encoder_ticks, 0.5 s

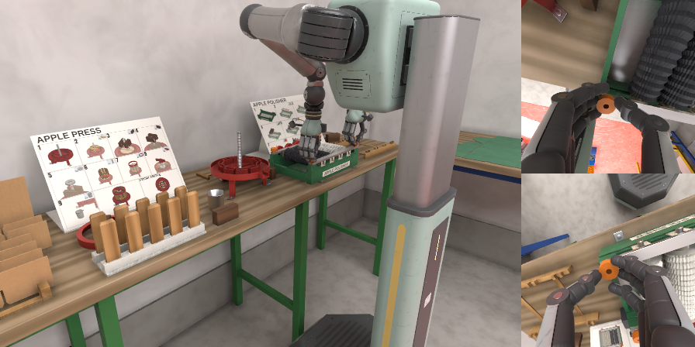R joints 99 84 -122 126 -71 -13 57, 339 -409 111, 0 0 -100, 28 96 0, 22, tips 0 -19 144, 23 13 144, 0 21 147, -23 6 142. L joints 102 -13 -120 106 -56 2 -53, 340 -96 108, 1 1 -100, 18 -98 0, 21, tips 0 17 144, 23 -8 143, 0 -21 147, -23 -16 145. Torso joints 831. Base. Camera -423 928 499, 67 -66 -34, -70 -71 -1
3179,3001,660,3485,1239,1904,2693,22,0,-19,144,23,13,144,0,21,147,-23,6,142,3204,1903,683,3255,1407,2068,1444,21,0,17,144,23,-8,143,0,-21,147,-23,-16,145,831,0,0,2048

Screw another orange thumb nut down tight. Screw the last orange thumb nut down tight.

3173,3001,667,3492,1239,1903,2778,7,0,2,135,23,6,142,0,4,141,-23,5,142,3214,1901,677,3265,1421,2076,1366,6,0,-3,134,23,-7,142,0,-4,141,-23,-8,142,831,0,0,2048
